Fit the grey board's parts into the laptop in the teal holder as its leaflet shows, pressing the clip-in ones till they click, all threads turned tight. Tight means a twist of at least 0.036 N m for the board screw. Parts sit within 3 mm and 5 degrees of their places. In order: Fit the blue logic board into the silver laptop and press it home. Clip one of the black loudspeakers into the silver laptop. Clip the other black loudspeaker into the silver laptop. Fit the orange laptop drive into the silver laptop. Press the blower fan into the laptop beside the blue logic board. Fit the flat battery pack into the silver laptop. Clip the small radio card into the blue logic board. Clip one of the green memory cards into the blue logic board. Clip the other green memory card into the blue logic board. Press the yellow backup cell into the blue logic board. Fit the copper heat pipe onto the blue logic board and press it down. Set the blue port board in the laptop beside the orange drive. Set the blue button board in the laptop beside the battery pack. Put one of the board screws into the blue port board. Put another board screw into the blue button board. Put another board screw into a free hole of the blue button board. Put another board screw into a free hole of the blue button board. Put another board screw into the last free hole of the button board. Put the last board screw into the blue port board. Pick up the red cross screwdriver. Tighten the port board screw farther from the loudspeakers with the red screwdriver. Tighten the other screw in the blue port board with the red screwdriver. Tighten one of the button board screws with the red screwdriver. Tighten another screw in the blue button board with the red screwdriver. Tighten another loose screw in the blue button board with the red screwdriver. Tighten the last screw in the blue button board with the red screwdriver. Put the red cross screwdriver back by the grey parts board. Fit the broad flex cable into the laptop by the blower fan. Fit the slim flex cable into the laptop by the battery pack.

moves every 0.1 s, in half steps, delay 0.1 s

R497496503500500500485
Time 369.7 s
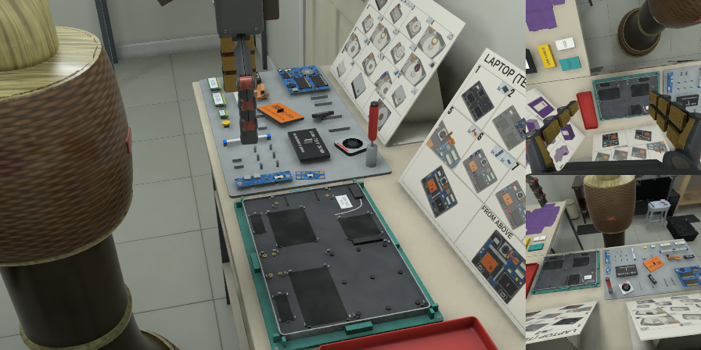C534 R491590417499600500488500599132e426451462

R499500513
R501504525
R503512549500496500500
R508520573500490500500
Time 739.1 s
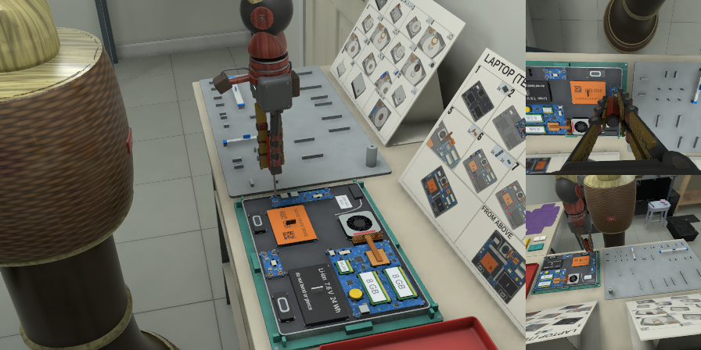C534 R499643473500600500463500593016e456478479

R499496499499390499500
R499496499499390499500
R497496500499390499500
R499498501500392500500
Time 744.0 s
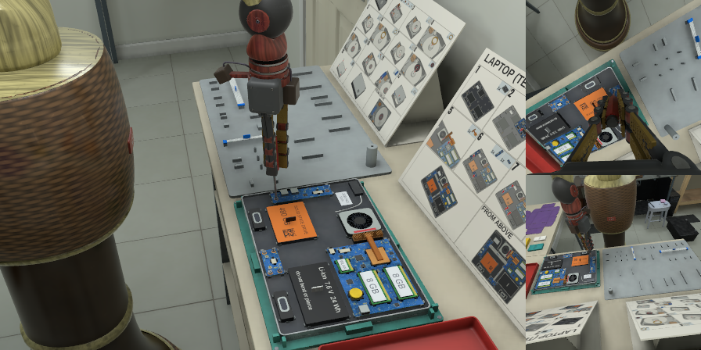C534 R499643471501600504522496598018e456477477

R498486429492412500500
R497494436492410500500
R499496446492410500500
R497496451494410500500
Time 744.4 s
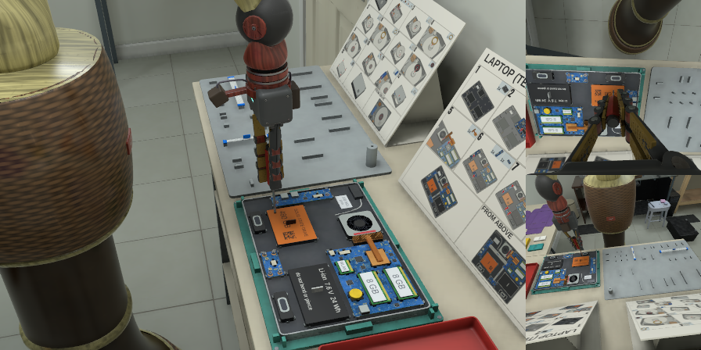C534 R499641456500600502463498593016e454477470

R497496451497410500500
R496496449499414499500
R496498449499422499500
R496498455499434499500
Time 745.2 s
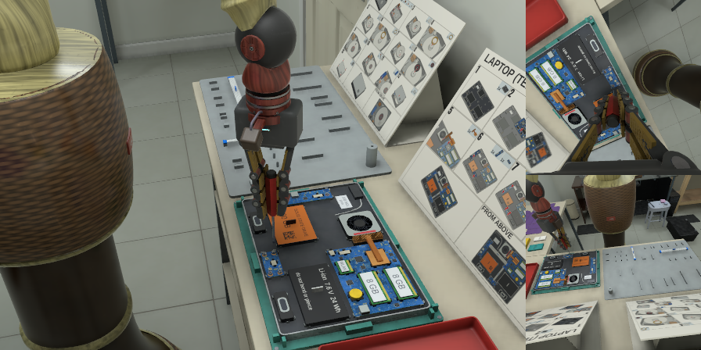C534 R498642438499600501402499522016e453479459

R496504493
hold
R499500501
hold
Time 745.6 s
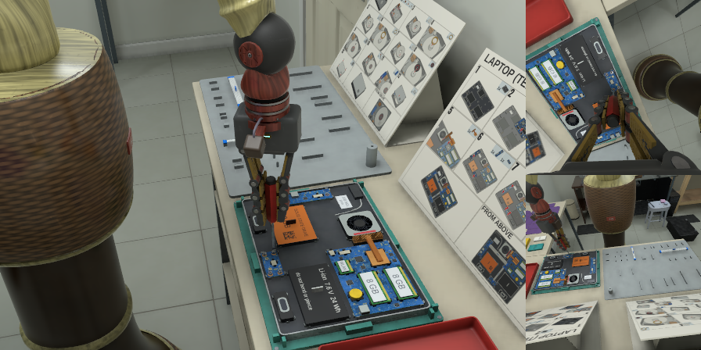C534 R498643436500600500401500517016e454480458

R499498501500498500500
hold
hold
hold
hold
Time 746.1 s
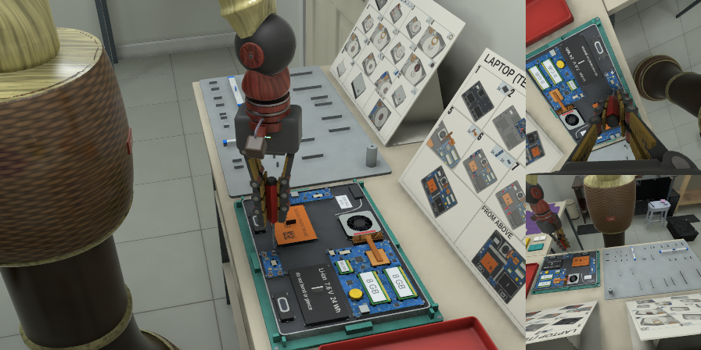C534 R498643436499600500401499516016e454480458

R497496503
R496496504
hold
R497496503
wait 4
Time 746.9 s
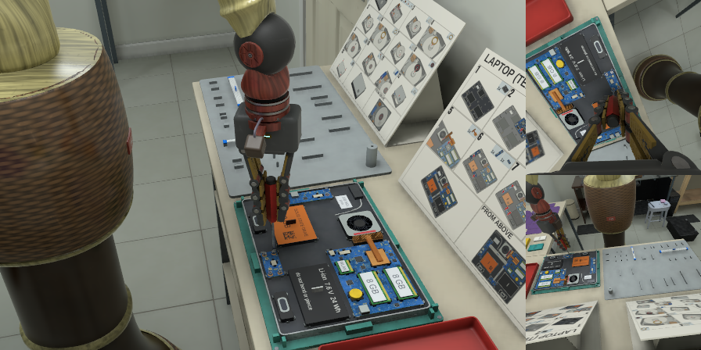C534 R498643437499600500401499516016e454480458

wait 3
R497502503
R497506503
R497506503
R499502501
R497500500
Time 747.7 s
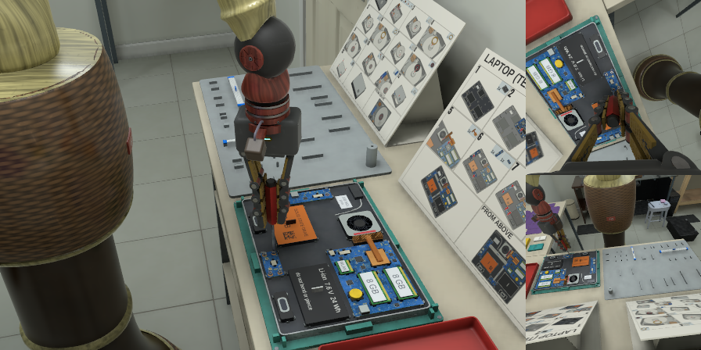C534 R498644437499600500401499516016e454481458

hold
R499498501
R499498504
R496498504
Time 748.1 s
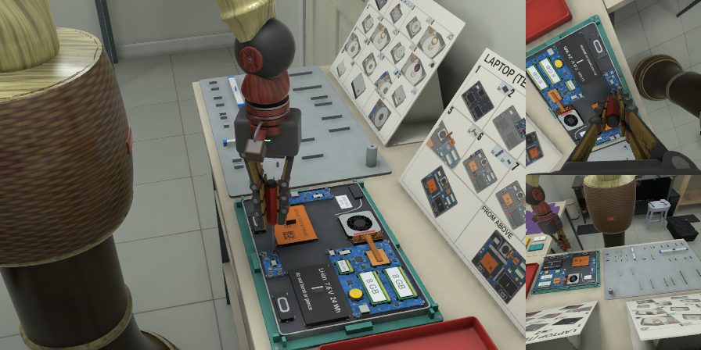C534 R498644437500600500401499516016e455481457

R493500504
R493500502
R496502502500508500500
R497502500500544500500
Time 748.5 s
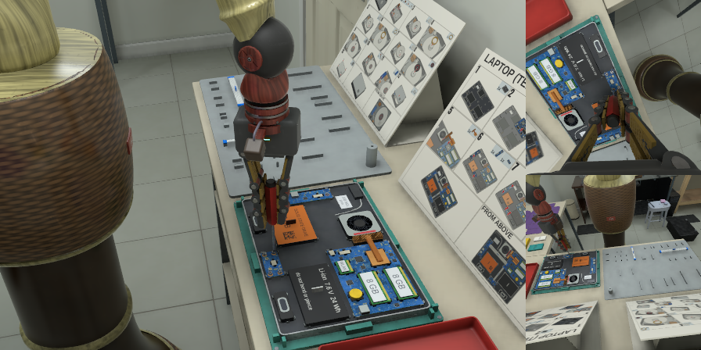C534 R498644437500600500401500516016e454481458

R499498501500582500500
R499498501500604500500
R499498501500608500500
R497498503500610500500
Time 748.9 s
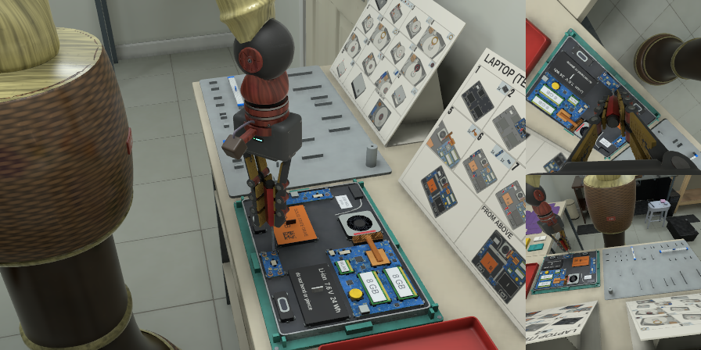C534 R498645437500600500420500560016e455482457

R497498503501610499500
R497498503501610499500
R497498503501608499500
R497498503500608500500
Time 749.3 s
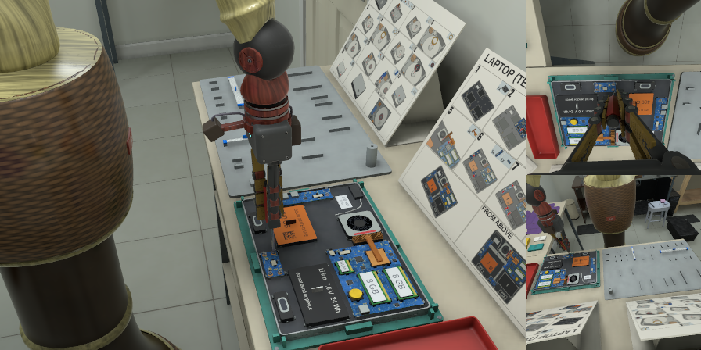C534 R498645437500600500486500599016e455482457

R497498503500608500500
R499498501500608500500
R499498501501608499500
R499498501501608499500
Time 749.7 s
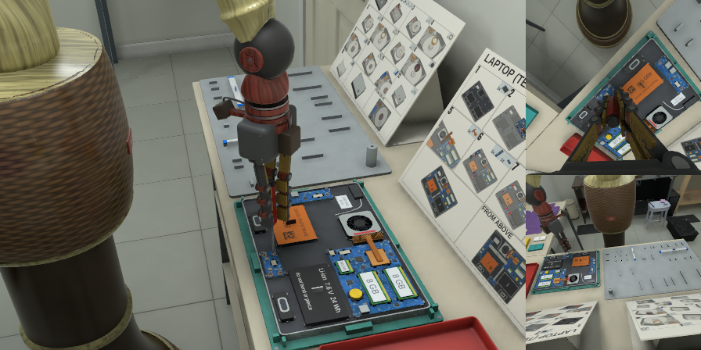C534 R498645437499600500559501581016e455482458

R497498503501608499500
R500498503500608500500
R500498503500608500500
R499498501500608500500
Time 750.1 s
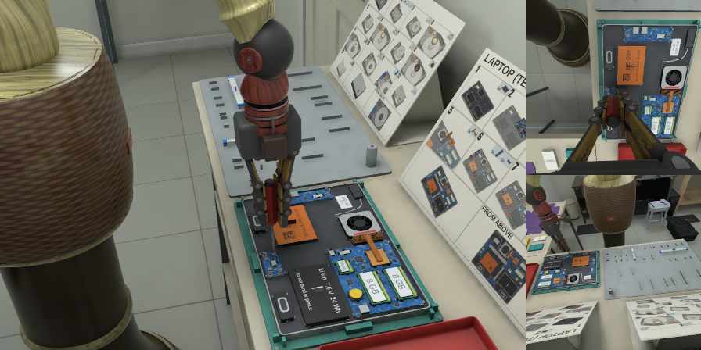C534 R498645437500600500599500516016e455482458

R499498501500610497500
R499498501500610497500
R499498501500608500500
R499498501500608500500
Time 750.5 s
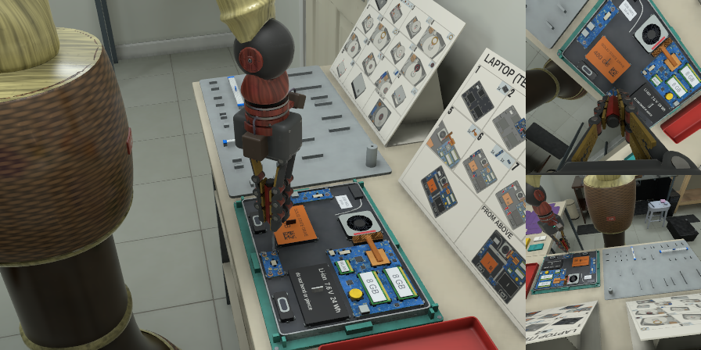C534 R498645437500600500582500442016e455482458

R499498501500608500500
R499498501500608497500
R499496501501602499500
R499490501500566500500
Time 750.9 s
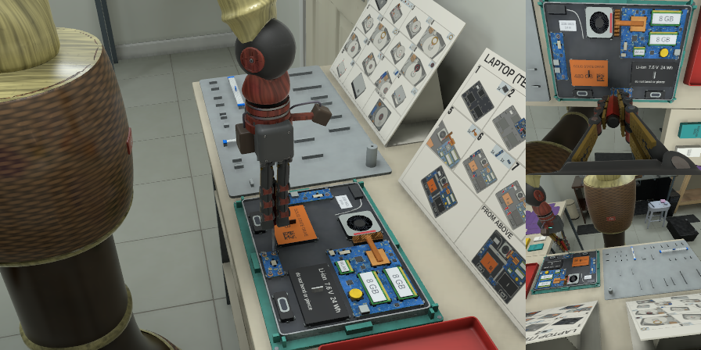C534 R498645437499600500518500402016e455482457

R499484501500518500500
R499484501499460499500
R497490503500416500500
R497496503500394500500
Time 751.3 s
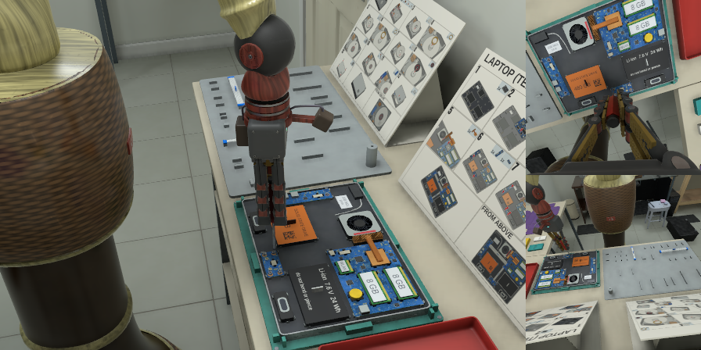C534 R498643437500600500501500400016e454480458

R499498501500392500500
R497498500500392500500
R496496502500392500500
R496496502500390500500
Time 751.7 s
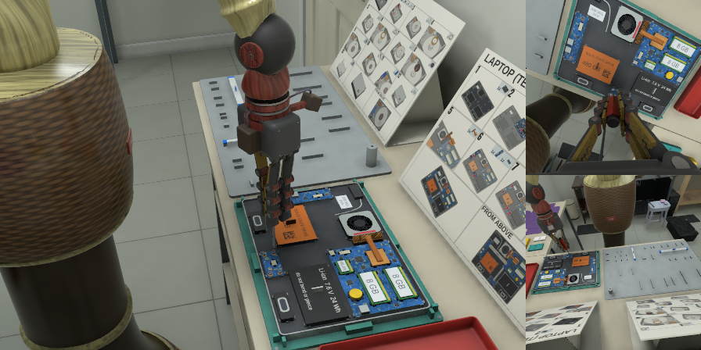C534 R498643437500600500570500428016e454480458

R497496503500390500500
R497496503500390500500
R499496501500392500500
R497496500500392500500
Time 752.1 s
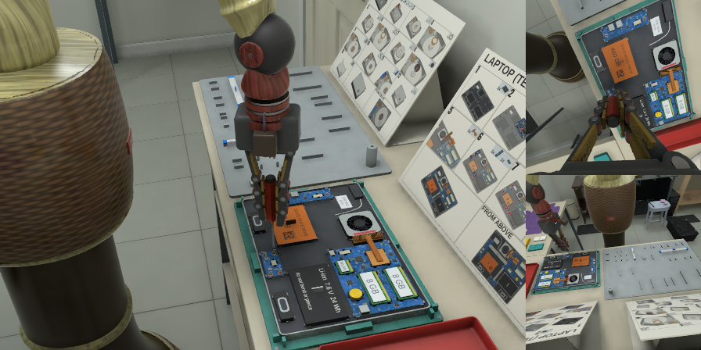C534 R498643437499600500600501499016e454480458

R497496500500390500500
R497496500499390499500
R499496501499390499500
R497496503500390500500
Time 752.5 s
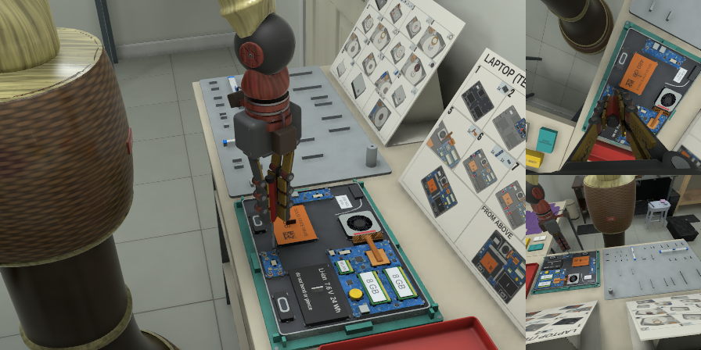C534 R498643437499600500572500570016e454480458

R497496503500390500500
R497496500500392500500
R497496500500392500500
R499496501500390500500
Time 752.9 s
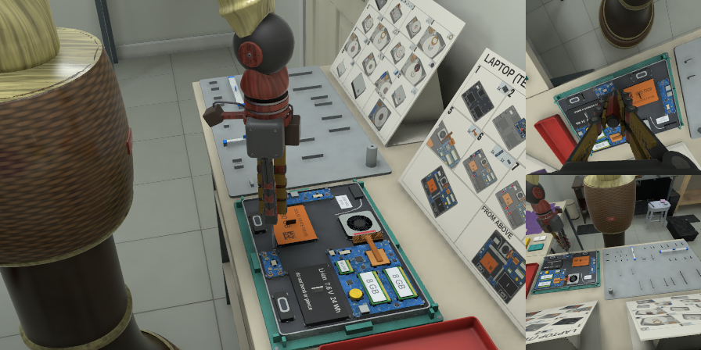C534 R498643437500600500502500600016e454480458

R499498501499390499500
R499498501499390499500
R499496501500390500500
R499496501500390500500
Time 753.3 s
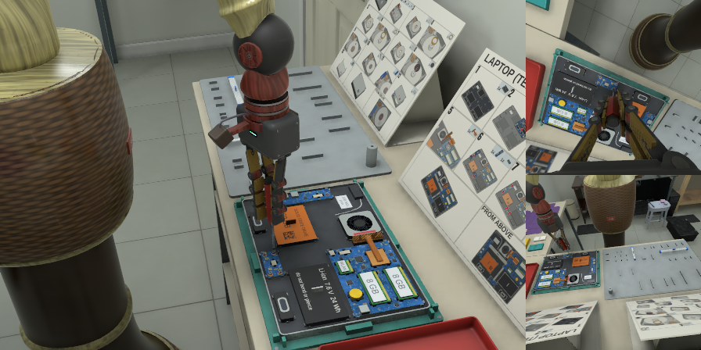C534 R498643437500600500431500572016e454480458

R499496501500398500500
R496496502499434499500
hold
R497496503500496500500
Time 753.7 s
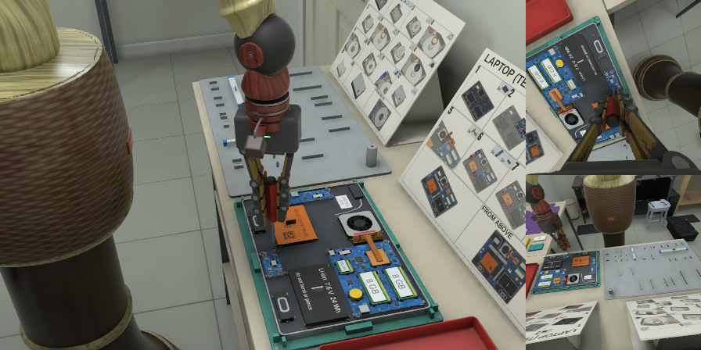C534 R498643437500600500401500513016e454480458

hold
hold
hold
hold
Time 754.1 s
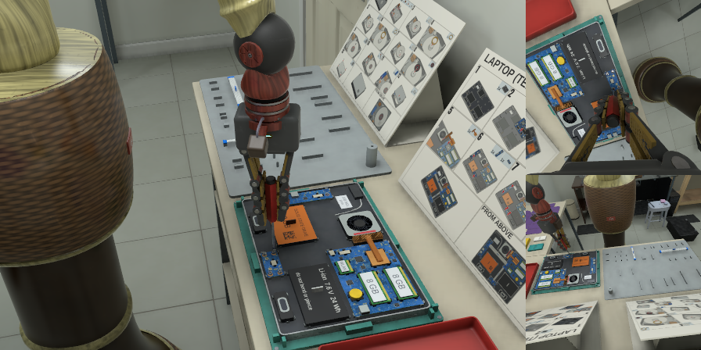C534 R498643437500600500401500511016e454480458

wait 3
R497502500
R497508500
R496508502
hold
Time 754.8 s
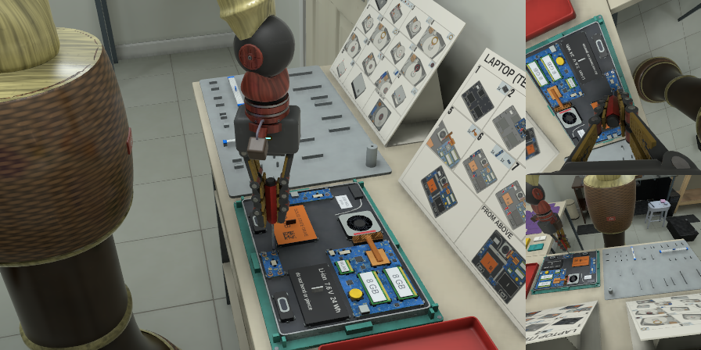C534 R498644437500600500401500512016e454481457

R497498500
hold
R499496501
R499496504
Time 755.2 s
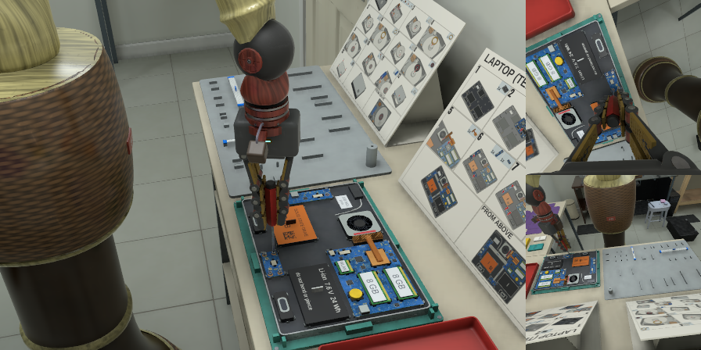C534 R498645437500600500401500512016e455482457

R497496503
R494498503
R496498502
R497500500500506500500
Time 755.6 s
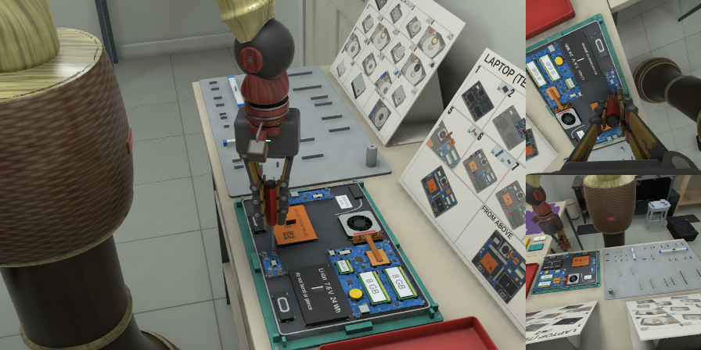C534 R498645437500600500401500511016e455482457

R497500500500542500500
R497500500500582500500
R497500503500606500500
R497500503500610500500
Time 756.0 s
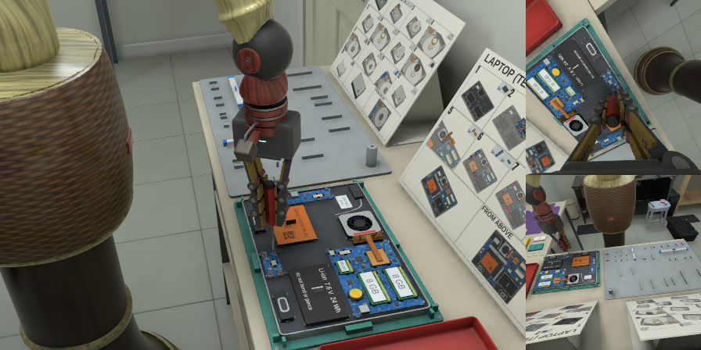C534 R498645437500600500408500539016e454482457

R497498503500610500500
R497498500501610501500
R499498501501610501500
R497498503500610500500
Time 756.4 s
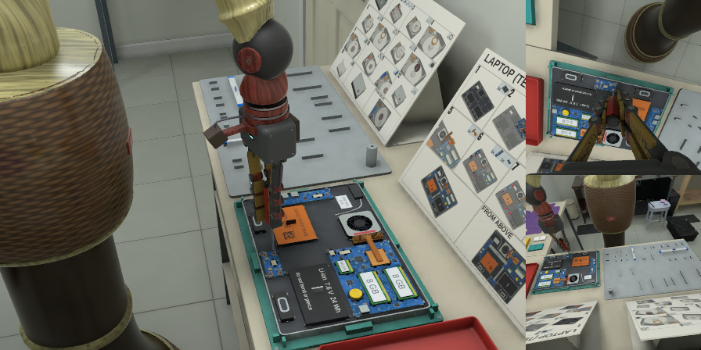C534 R498645437500600500462500593016e455482457

R497498503499610499500
R497498503500610500500
R497498503500610500500
R497498503500608500500
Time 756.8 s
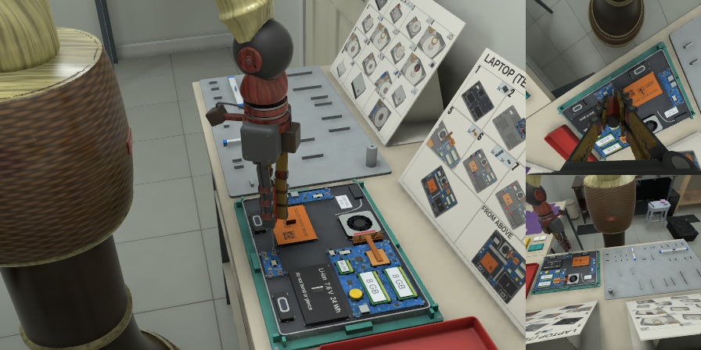C534 R498645437500600500539500592016e455482457

R497498503501608499500
R499498501501610499500
R499498501500610500500
R499498501500608500500
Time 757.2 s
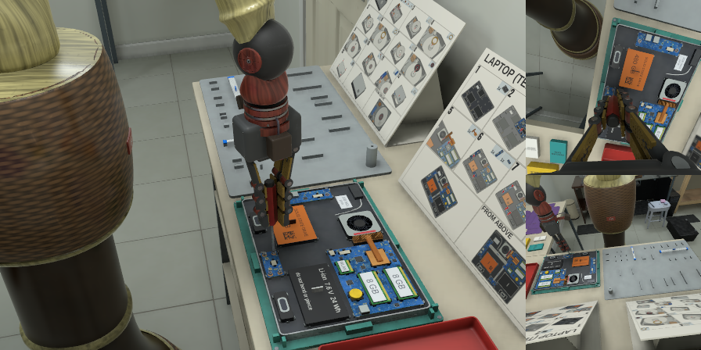C534 R498645437500600500593500537016e455482457

R499498501500608500500
R499498501500610500500
R499498501500610500500
R497498503500608500500
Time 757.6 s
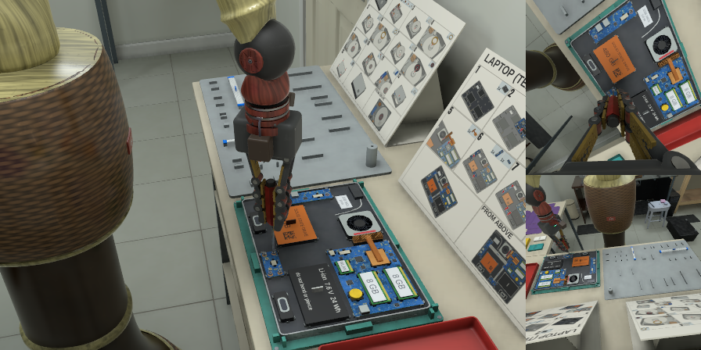C534 R498645437499600500592501461016e455482457

R497498503499608499500
R499498501500610500500
R499498501500610500500
R499498501500602500500
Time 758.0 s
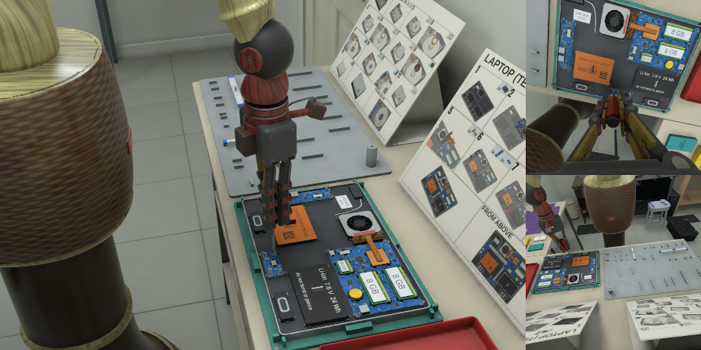C534 R498645437500600500538500407016e455482457

R499490501500564500500
R497484500500518500500
R497484503500462500500
R497492503500416500500
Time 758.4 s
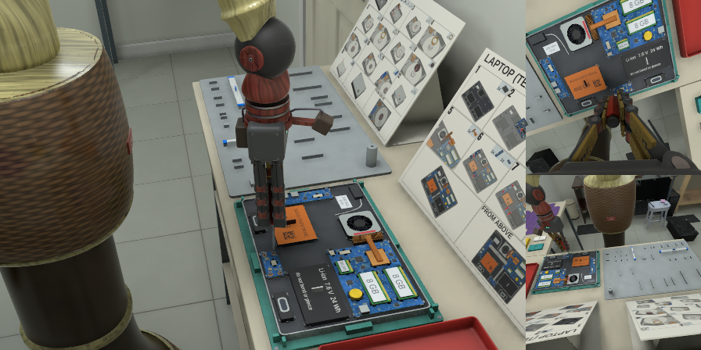C534 R498644437499600500492500400016e454481458

R497496503500394500500
R499496501500392500500
R499496501500392500500
R496496502501390499500
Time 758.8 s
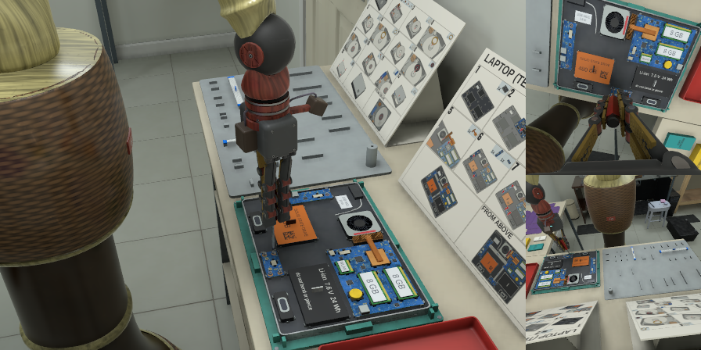C534 R498643437499600500555500417016e454480458

R496496502501390499500
R496496502499392499500
R497498503499392499500
R497498503500390500500
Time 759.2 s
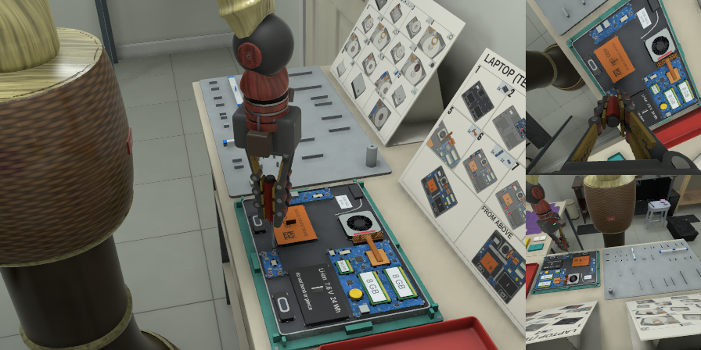C534 R498643437500600500598500480016e454480458

R497496500500390500500
R497496500500390500500
R497496500500390500500
R496496502499390499500
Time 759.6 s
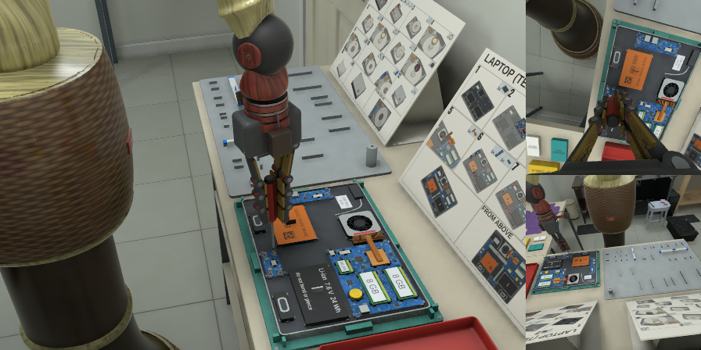C534 R498643437500600500584500555016e454480458

R499496501499390499500
R499496501499390499500
R499496501500392500500
R497496500500392500500
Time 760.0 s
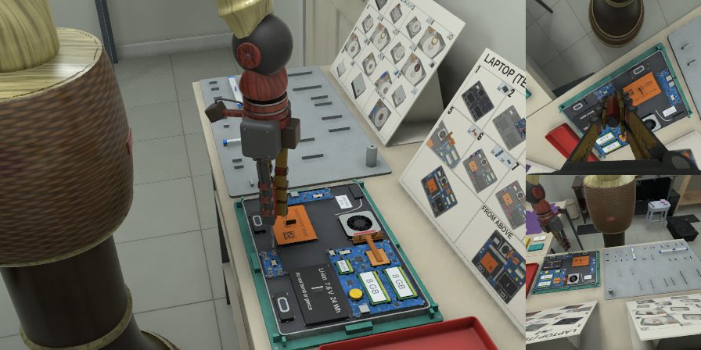C534 R498643437500600500520500598016e454480458

R497496500500390500500
R499496501499390499500
R499498501499390499500
R497498503499390499500
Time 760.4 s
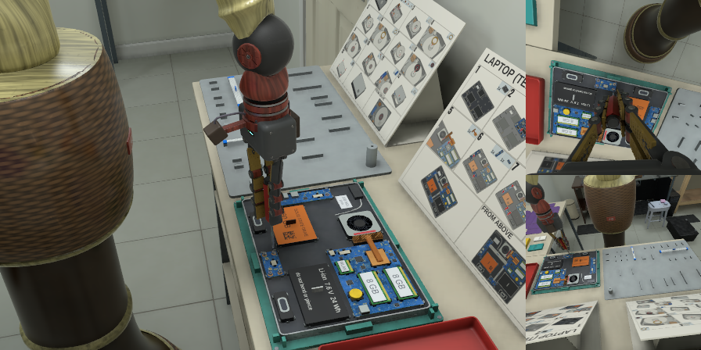C534 R498643437500600500445499584016e453480458

R499496501500390500500
R499496501500398500500
R499496501499434499500
hold
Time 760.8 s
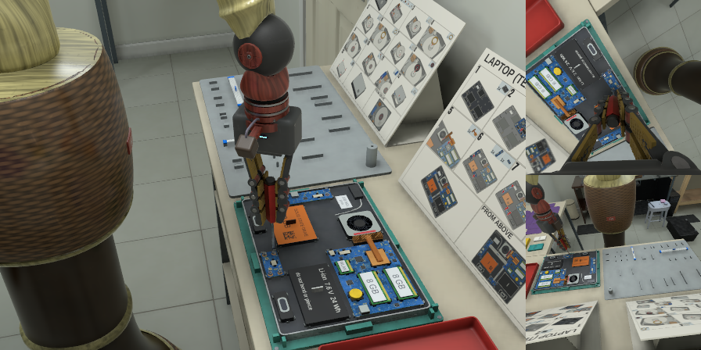C534 R498643437500600501402499522016e454481458

hold
R496496502500500500500
hold
hold
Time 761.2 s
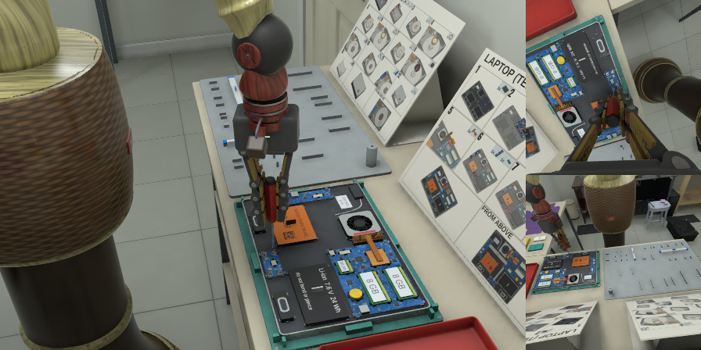C534 R498643437500600500401500510016e453480458

R499496501
hold
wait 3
R499502501
R497506503
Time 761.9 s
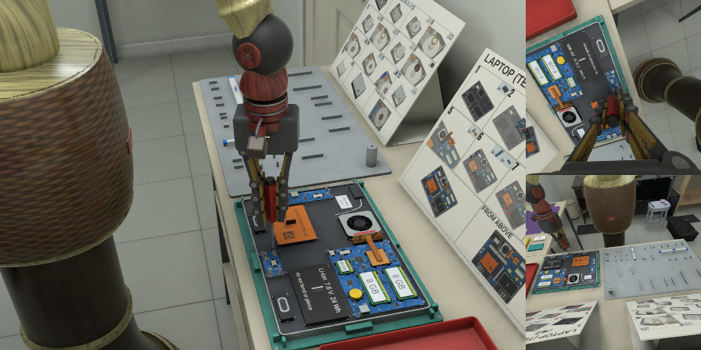C534 R498643437500600500401500510016e453480458

R497506503
R497502503
R497500500
R499498499
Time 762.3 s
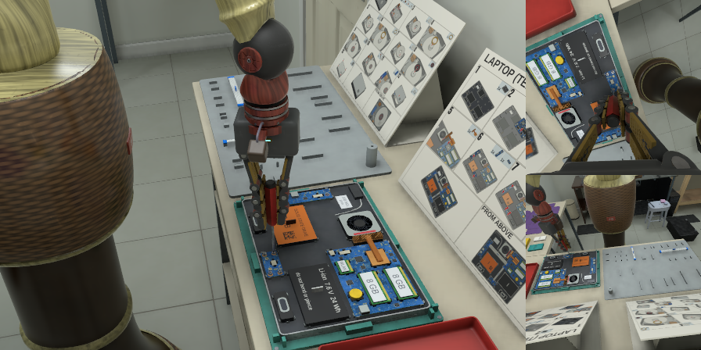C534 R498645437500600500401500510016e454482458

R499498501
R499496504
hold
R494496503
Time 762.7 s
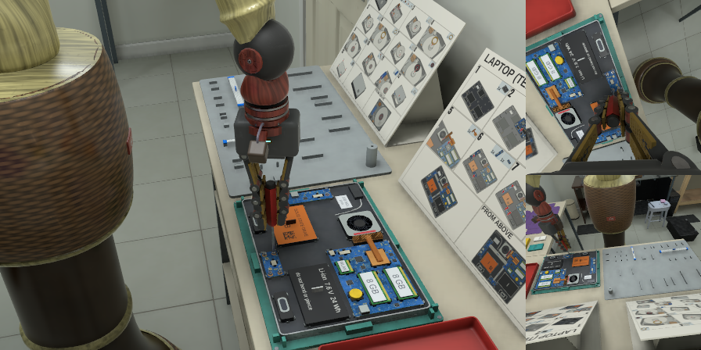C534 R498645437500600500401500510016e454482457

R496498502
R497500500500506500500
R499500501501542501500
R499500501501584501500
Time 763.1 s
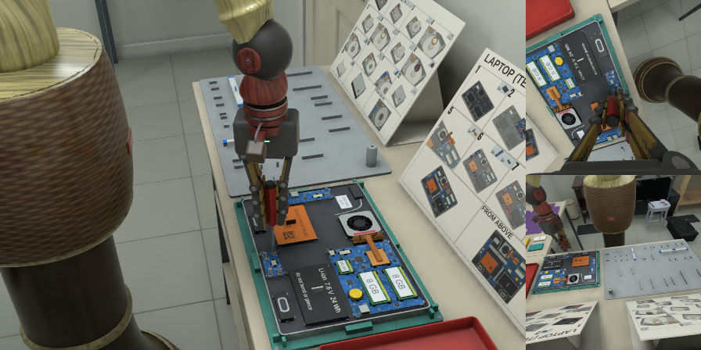C534 R498645437500600500401500514016e454482458

R497500503500606500500
R497500503500610500500
R497500503500610500500
R496500502501612499500
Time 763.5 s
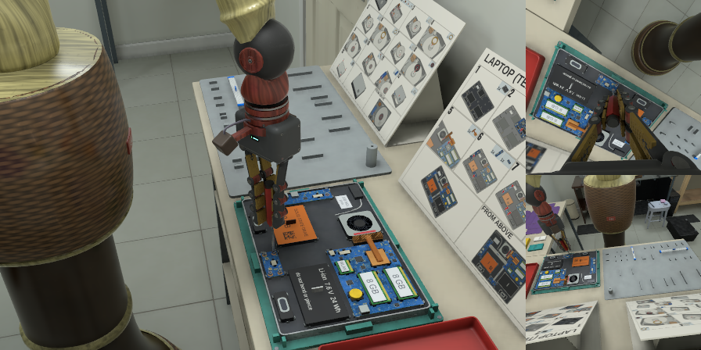C534 R498645437499600500436500577016e455482458

R497498503501612499500
R497498503501612499500
R497498503500610500500
R497498503500610500500
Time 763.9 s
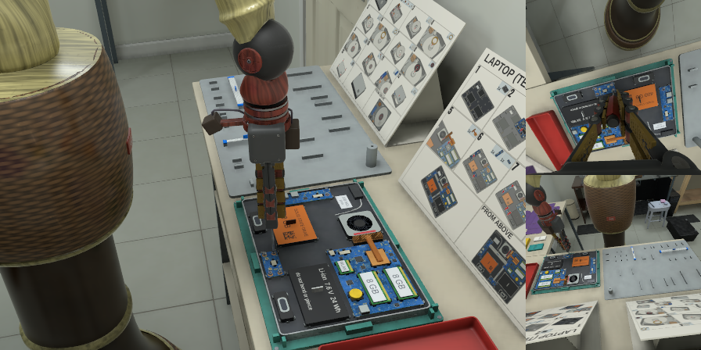C534 R498645437500600500511500599016e455482458

R497498503500610500500
R497498503501610499500
R497498503501610499500
R497498503501610499500
